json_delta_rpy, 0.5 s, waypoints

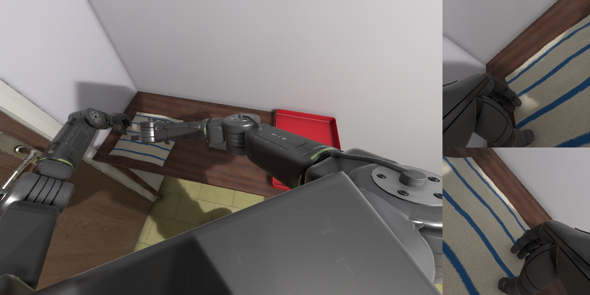R 574 58 27, -1 0 -100, 93 -37 0, 37, tips 12 15 105, 18 64 105, 3 64 105, -10 65 102, -23 66 92. L 685 226 31, -1 -1 -100, -91 42 0, 36, tips 13 -15 104, 17 -64 105, 4 -64 106, -10 -64 102, -24 -66 92. Base. Camera 118 -20 631, 47 -18 -86, -34 -94 0

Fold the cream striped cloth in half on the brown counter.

{"right": {"position": {"x": 0.0, "y": 0.0, "z": -18.0}, "rotation": {"roll": 0.0, "pitch": -0.1, "yaw": -0.4}, "thumb": {"thumb_x": 0.1, "thumb_y": 0.7, "thumb_z": 0.2}, "index": {"index_x": 0.0, "index_y": 0.1, "index_z": 0.0}, "middle": {"middle_x": 0.1, "middle_y": -0.4, "middle_z": -0.7}, "ring": {"ring_x": 0.1, "ring_y": -0.8, "ring_z": 0.0}, "little": {"little_x": 0.1, "little_y": -0.8, "little_z": 0.0}}, "left": {"position": {"x": 2.6, "y": 1.2, "z": -22.0}, "rotation": {"roll": 0.4, "pitch": -0.2, "yaw": 0.1}, "thumb": {"thumb_x": 0.1, "thumb_y": 0.2, "thumb_z": 0.0}, "index": {"index_x": 0.8, "index_y": -0.1, "index_z": 0.2}, "middle": {"middle_x": 0.1, "middle_y": 0.9, "middle_z": -0.1}, "ring": {"ring_x": 0.1, "ring_y": 0.8, "ring_z": 0.0}, "little": {"little_x": 0.1, "little_y": -0.2, "little_z": 0.0}}, "base": {"forward": 0.1, "left": -0.1, "turn_left": 0.0}}
